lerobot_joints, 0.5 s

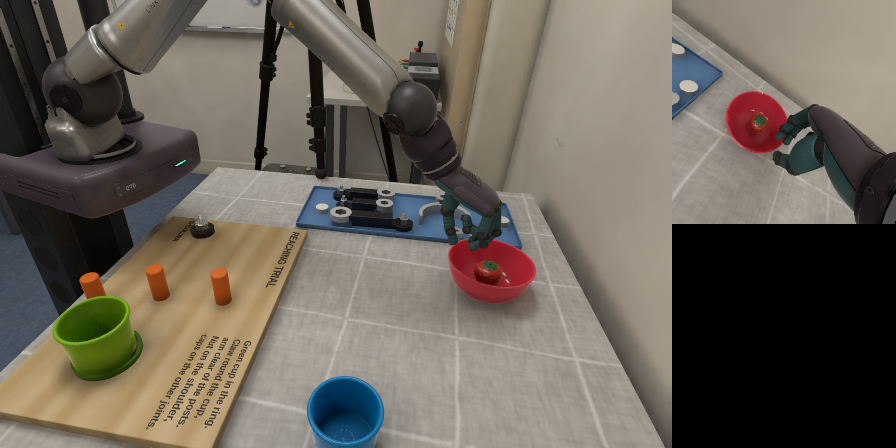R joints -24 52 -23 77 47 22 -36, 707 135 131, -1 0 -100, 98 21 -1, 16, tips 15 31 124, 24 63 126, 6 62 125, -10 40 66, -21 39 60. Torso joints 645. Base. Camera 743 -465 498, -35 78 -52, 91 42 1
{"j1.pos": -23.9, "j2.pos": 52.1, "j3.pos": -22.6, "j4.pos": 76.9, "j5.pos": 46.8, "j6.pos": 21.7, "j7.pos": -36.0, "grip.pos": 17, "thumb_x.pos": 14.9, "thumb_y.pos": 31.3, "thumb_z.pos": 124.3, "index_x.pos": 23.7, "index_y.pos": 62.6, "index_z.pos": 125.6, "middle_x.pos": 6.4, "middle_y.pos": 62.4, "middle_z.pos": 125.2, "ring_x.pos": -9.7, "ring_y.pos": 39.8, "ring_z.pos": 66.3, "little_x.pos": -21.3, "little_y.pos": 39.2, "little_z.pos": 59.8, "t1.pos": 644.7, "forward.pos": 0.0, "left.pos": 0.0, "turn_left.pos": 0.0}

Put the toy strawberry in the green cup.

{"j1.pos": -25.8, "j2.pos": 64.5, "j3.pos": -25.7, "j4.pos": 58.8, "j5.pos": 44.6, "j6.pos": 26.5, "j7.pos": -26.9, "grip.pos": 17, "thumb_x.pos": 15.2, "thumb_y.pos": 30.9, "thumb_z.pos": 124.3, "index_x.pos": 23.3, "index_y.pos": 63.0, "index_z.pos": 125.4, "middle_x.pos": 5.7, "middle_y.pos": 62.6, "middle_z.pos": 125.2, "ring_x.pos": -9.7, "ring_y.pos": 39.8, "ring_z.pos": 66.0, "little_x.pos": -21.1, "little_y.pos": 39.2, "little_z.pos": 59.8, "t1.pos": 644.7, "forward.pos": 0.0, "left.pos": 0.0, "turn_left.pos": 0.0}
